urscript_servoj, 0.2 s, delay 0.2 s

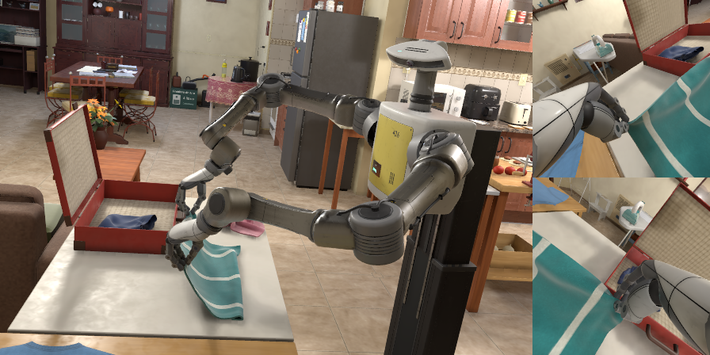R joints 82 63 -99 95 -124 41 -107, 667 -253 143, 0 5 -100, 100 -2 -1, 1, tips 18 46 131, 25 62 135, 7 63 135, -11 59 131. L joints 57 54 -65 100 61 -45 45, 713 158 169, -10 -24 -97, -93 37 0, 0, tips 18 -48 133, 25 -62 135, 6 -57 133, -11 -55 131. Torso joints 775. Base. Camera 830 1331 762, -24 -93 -29, -97 21 11
servoj([1.4299, 1.1074, -1.7254, 1.6642, -2.1616, 0.7187, -1.8647]) # right
rq_move(253) # right
set_thumb([0.018, 0.046, 0.131]) # right
set_index([0.025, 0.062, 0.135]) # right
set_middle([0.007, 0.063, 0.135]) # right
set_ring([-0.011, 0.059, 0.131]) # right
servoj([0.9995, 0.9370, -1.1361, 1.7368, 1.0683, -0.7928, 0.7881]) # left
rq_move(255) # left
set_thumb([0.018, -0.048, 0.133]) # left
set_index([0.025, -0.062, 0.135]) # left
set_middle([0.006, -0.057, 0.133]) # left
set_ring([-0.011, -0.055, 0.131]) # left
set_torso([0.775])
set_base([0.000, 0.000, 0.0000])

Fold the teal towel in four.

servoj([1.4274, 1.1032, -1.7246, 1.6506, -2.1607, 0.7119, -1.8695]) # right
rq_move(255) # right
set_thumb([0.018, 0.054, 0.128]) # right
set_index([0.024, 0.055, 0.132]) # right
set_middle([0.007, 0.059, 0.133]) # right
servoj([1.0000, 0.9297, -1.1369, 1.7238, 1.0651, -0.7886, 0.7839]) # left
set_thumb([0.019, -0.060, 0.128]) # left
set_index([0.023, -0.051, 0.131]) # left
set_ring([-0.011, -0.056, 0.131]) # left
set_base([0.000, 0.000, -0.0001])
